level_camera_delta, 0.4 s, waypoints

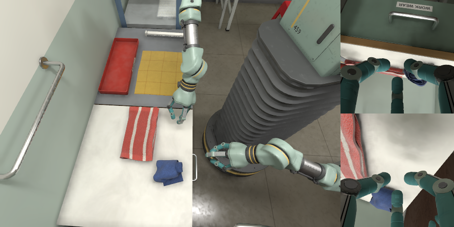R 28 695 361, -22 89 -41, 92 5 -38, 24, tips 0 -20 147, 17 10 146, -17 10 146. L 161 716 201, -69 70 17, 31 50 -81, 24, tips 0 20 147, 18 -10 147, -18 -10 147. Base. Camera 1556, -1 88 48, 100 1 0

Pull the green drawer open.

R500501500500500500501t500500500i500500501m499500500 L488610503500500500512t500506500i505497500m495497500 B500500500
